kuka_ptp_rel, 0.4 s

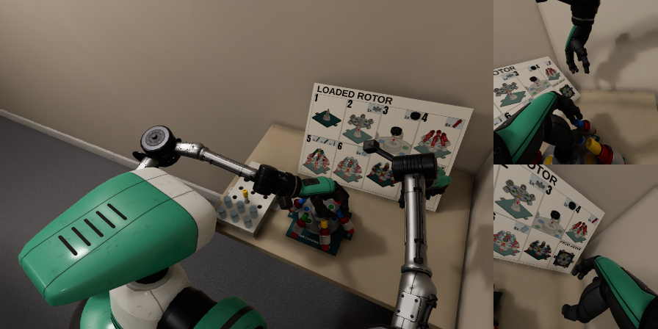R joints -9 127 42 88 99 -65 37, 647 -353 147, 0 -1 -100, 98 -20 0, 59, tips 15 10 124, 24 83 126, 6 84 125, -10 40 66, -21 39 59. L joints 124 16 -94 100 54 -37 81, 555 -214 69, 8 -53 -84, -79 49 -38, 11, tips 15 -34 124, 24 -61 125, 6 -59 125, -10 -42 56, -22 -42 51. Torso joints 79. Base. Camera 85 -391 806, 47 49 -73, 62 -78 -12

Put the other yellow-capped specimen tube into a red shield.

R: PTP_REL {A1 0.08, A2 -0.03, A3 -0.01, A4 0.08, A5 -0.03, A6 -0.03, A7 0.04}
R: GRIP(58.7)
L: PTP_REL {A1 -0.06, A2 -0.03, A3 0.02, A4 0.00, A5 -0.12, A6 -0.02, A7 0.06}
L: GRIP(17.0)
L: SET_thumb({thumb_x -0.3, thumb_y 2.8, thumb_z 0.0})
L: SET_index({index_x 0.0, index_y -1.5, index_z 0.0})
L: SET_middle({middle_x 0.0, middle_y -4.4, middle_z 0.1})
L: SET_ring({ring_x 0.1, ring_y 0.9, ring_z 2.1})
L: SET_little({little_x 0.7, little_y 3.0, little_z 3.0})
